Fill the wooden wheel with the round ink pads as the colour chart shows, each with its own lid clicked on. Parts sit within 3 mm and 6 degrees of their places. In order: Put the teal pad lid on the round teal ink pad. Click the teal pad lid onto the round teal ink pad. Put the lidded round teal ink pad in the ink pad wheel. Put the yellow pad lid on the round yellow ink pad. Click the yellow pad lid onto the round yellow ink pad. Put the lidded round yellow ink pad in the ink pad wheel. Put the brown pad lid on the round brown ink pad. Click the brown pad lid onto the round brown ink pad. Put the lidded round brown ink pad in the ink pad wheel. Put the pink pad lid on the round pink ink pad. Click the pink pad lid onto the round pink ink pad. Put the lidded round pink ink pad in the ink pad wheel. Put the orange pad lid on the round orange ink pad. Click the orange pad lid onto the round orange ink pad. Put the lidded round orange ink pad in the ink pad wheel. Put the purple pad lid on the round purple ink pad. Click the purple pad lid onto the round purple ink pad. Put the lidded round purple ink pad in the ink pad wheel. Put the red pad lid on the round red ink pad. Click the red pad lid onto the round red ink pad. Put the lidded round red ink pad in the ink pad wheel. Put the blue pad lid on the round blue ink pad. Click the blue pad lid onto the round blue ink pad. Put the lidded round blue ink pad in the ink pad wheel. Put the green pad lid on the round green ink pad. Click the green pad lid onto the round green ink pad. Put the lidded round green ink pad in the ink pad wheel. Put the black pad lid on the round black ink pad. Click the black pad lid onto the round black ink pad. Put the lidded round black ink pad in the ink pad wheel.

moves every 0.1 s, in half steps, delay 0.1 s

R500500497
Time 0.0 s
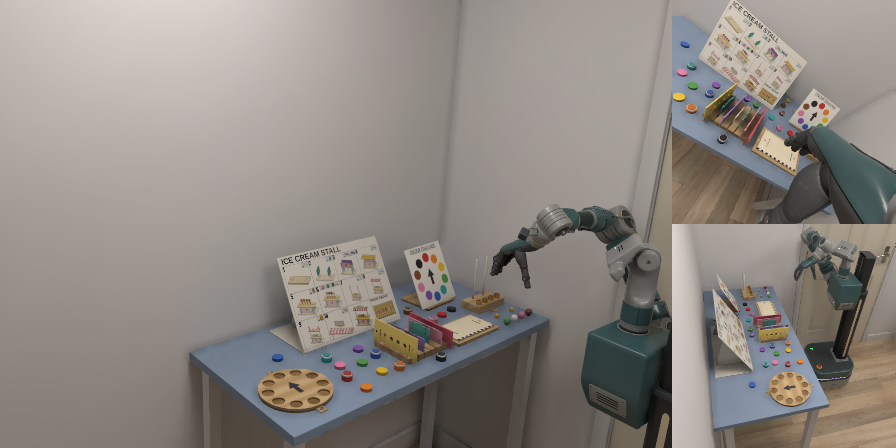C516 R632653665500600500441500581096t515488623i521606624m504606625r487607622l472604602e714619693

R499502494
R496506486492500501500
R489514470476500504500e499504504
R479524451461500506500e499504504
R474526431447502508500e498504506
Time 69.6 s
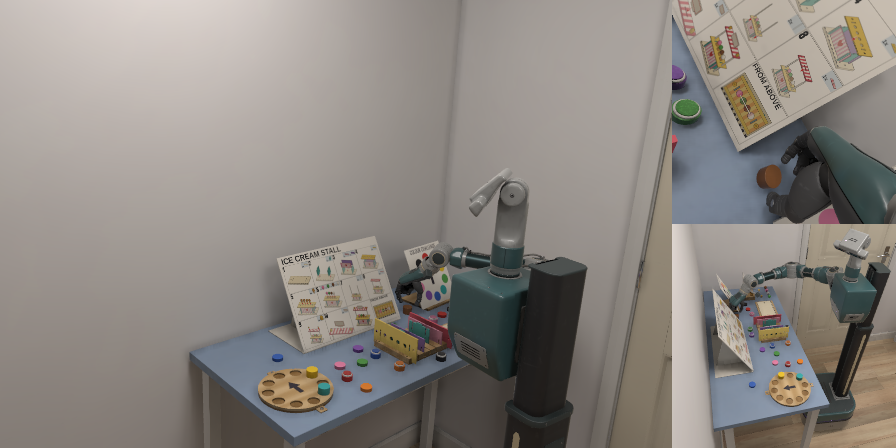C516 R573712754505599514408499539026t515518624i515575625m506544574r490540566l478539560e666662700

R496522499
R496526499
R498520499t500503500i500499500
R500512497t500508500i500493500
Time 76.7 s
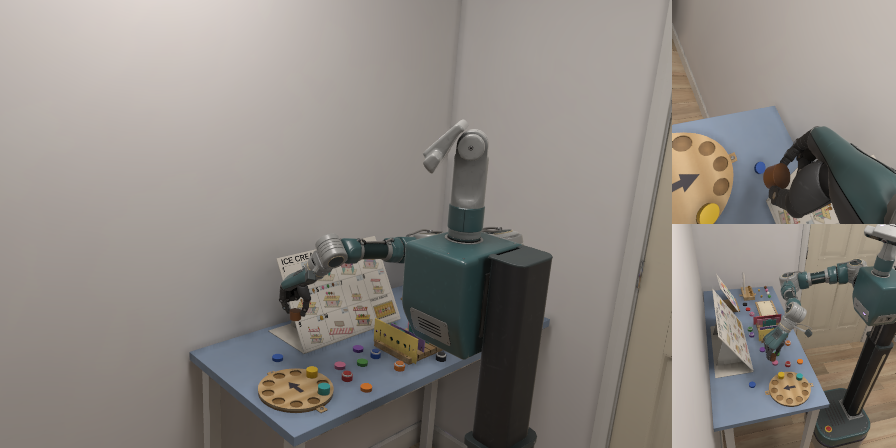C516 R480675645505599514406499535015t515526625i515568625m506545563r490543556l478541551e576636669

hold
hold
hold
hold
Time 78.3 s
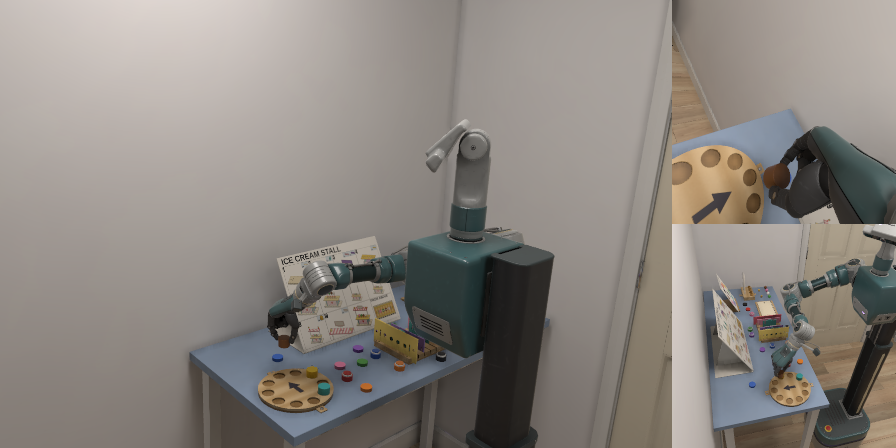C516 R471691629505599514407500537015t515526625i515568625m506545563r490543556l478541551e564645660

R470560439500504500500
R475556448
R479544459
R488534474502500501500
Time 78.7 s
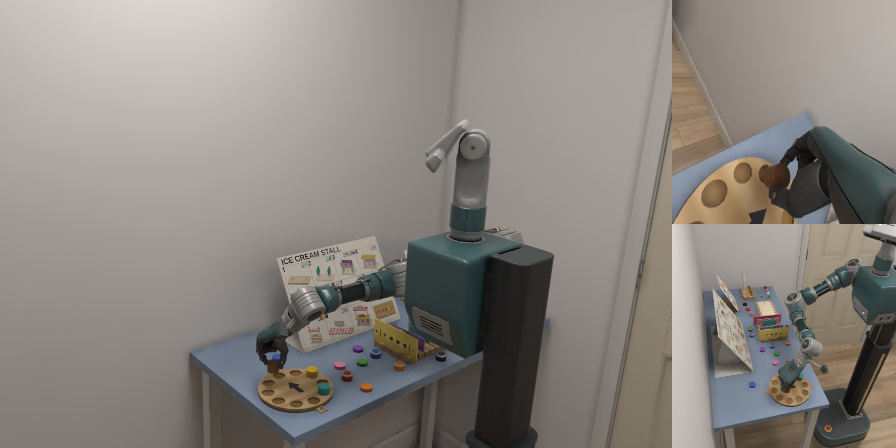C516 R466702617506599514408500539015t515526625i515568625m506545563r490543556l478541551e556651650

R493524484
R498512493
hold
hold
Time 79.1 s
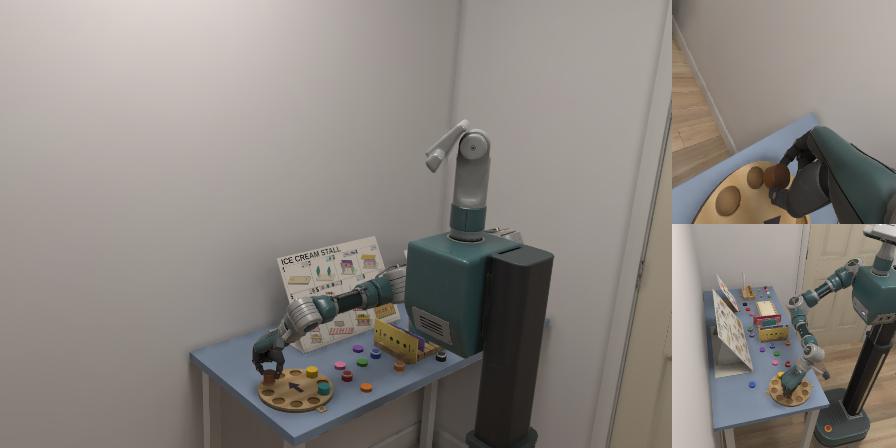C516 R464707615505599514408499539015t515526625i515568625m506545563r490543556l478541551e554654646

hold
R501500498
R503500500
R503502500500502500500
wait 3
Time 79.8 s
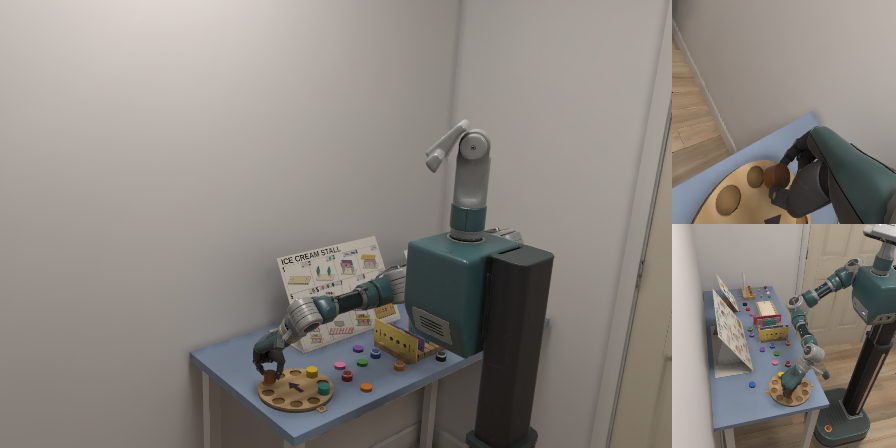C516 R464707615505599514408499540015t515526625i515568625m506545563r490543556l478541551e554654646

R498506490
R496514483
R496522483
R498524490
R499524494e499504494
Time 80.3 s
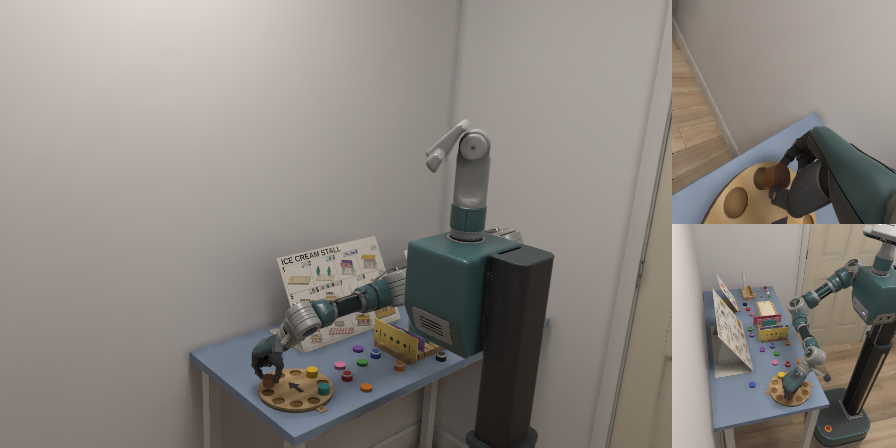C516 R464710613505599514408499540015t515526625i515568625m506545563r490543556l478541551e553656644

R501522496
R501522498
R501520498
R501512498
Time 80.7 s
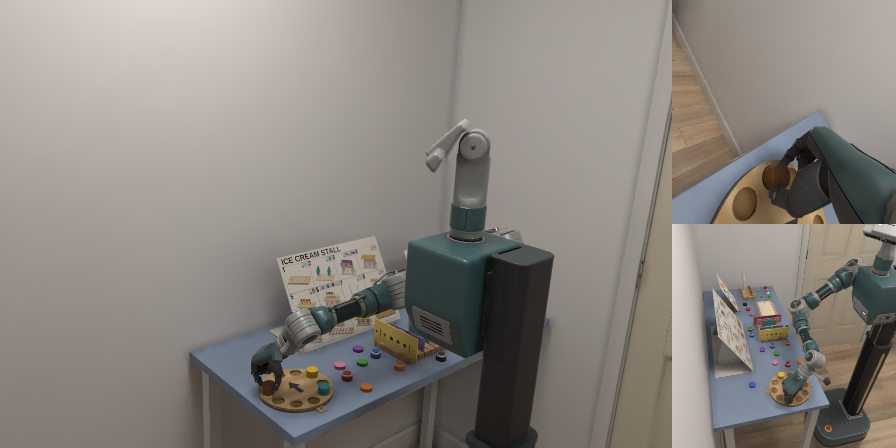C516 R464715612505599514408499540015t515526625i515568625m506545563r490543556l478541551e553657643

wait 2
R501500498t501507499i501493499
Rt500499500i500499500
R501498498i500501500
R501496498t500499500i500501500
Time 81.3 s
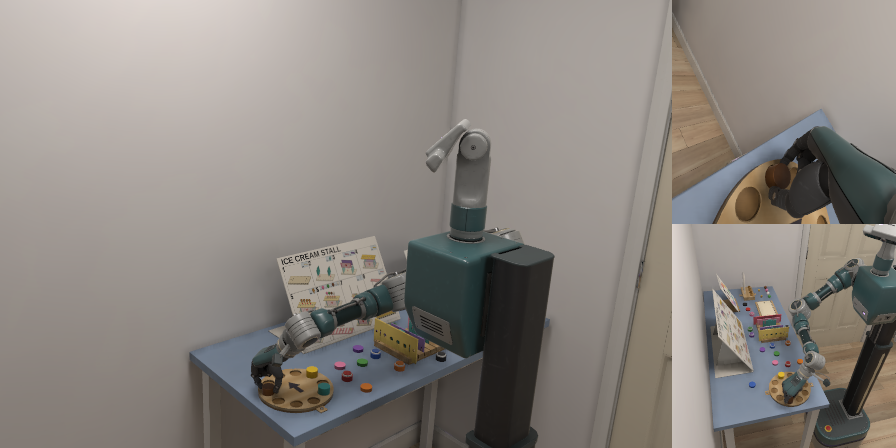C516 R464716612505599514408499540018t515524625i515569625m506545563r490543556l478541551e554657643

R501488498t500498500i500502500
R501478498t500497500i500502500
R500464500t500494500i500506500m500499504r500498504l500500502
R498456499i500504500m500500506l500499503
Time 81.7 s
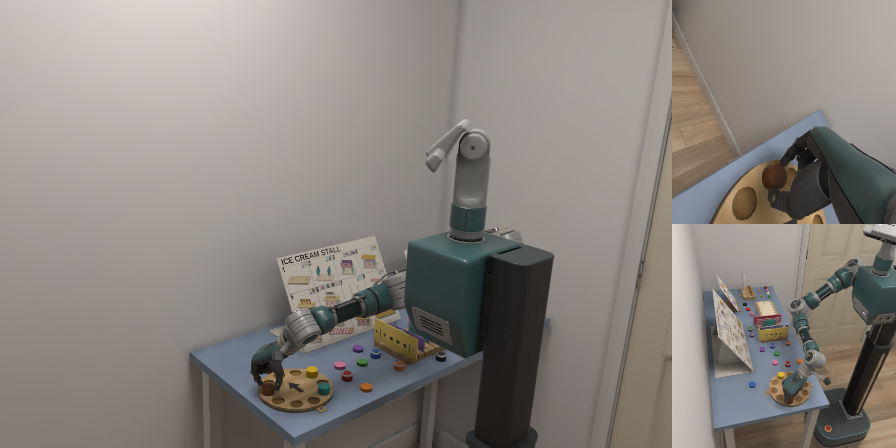C516 R464712612505599514408499540022t515521625i515573625m506545564r490543556l478541551e553656644

R500460497m500500506r500498507l501498506
R500470497m500500506r500500504
R501486498m500499505r500500504l500500503
Rm500499504l500500502
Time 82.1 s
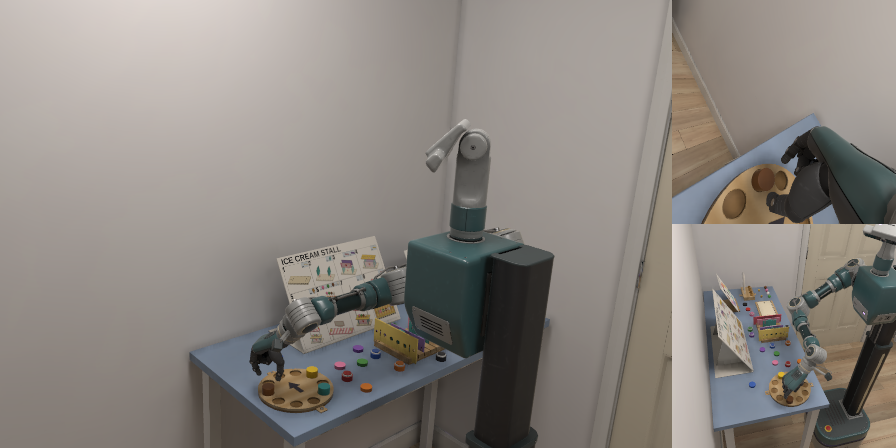C516 R463706612505599514408499540027t515518625i515575625m506544572r490541563l479540557e553654645

R501500498r500500502l500500502
Rr500500502
hold
Rt500497500i499505501
Rt500488501i499514501
Rt500478500i500524500r500499500
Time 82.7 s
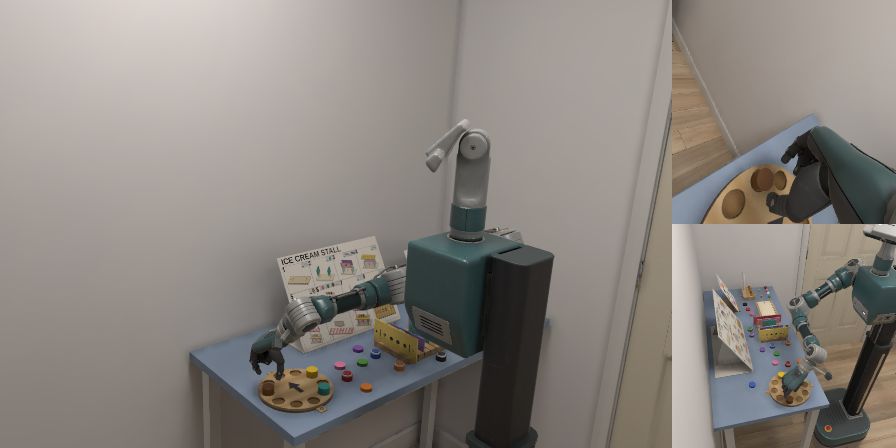C516 R463706612505599514408499540030t515516625i515578626m506543574r490541566l478540559e553654645

Rt501475498i501524497
Rt500481497
Rt500490498
hold
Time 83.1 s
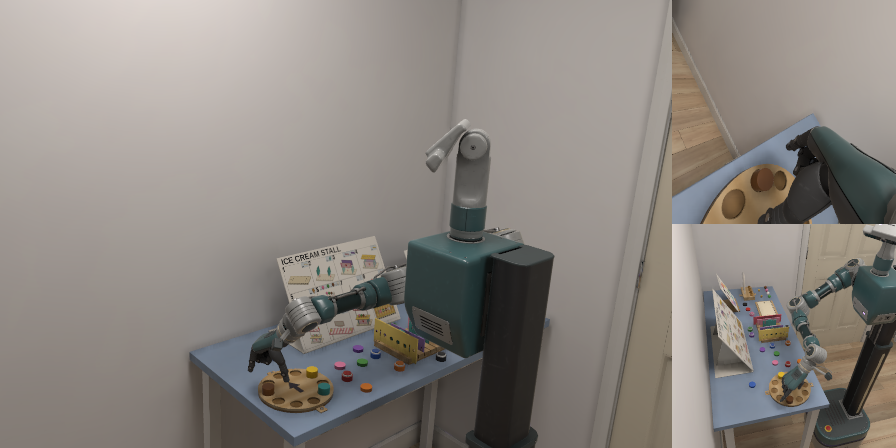C516 R463706612505599514408499540068t515490623i515601625m506543574r490540566l478540559e553654645

hold
hold
R512500507500502500500t500505501i500496500e508496512
R524502518499504502500t500510501i500490500e520498522
R540506533497506500500t500513501i500491500e538502532
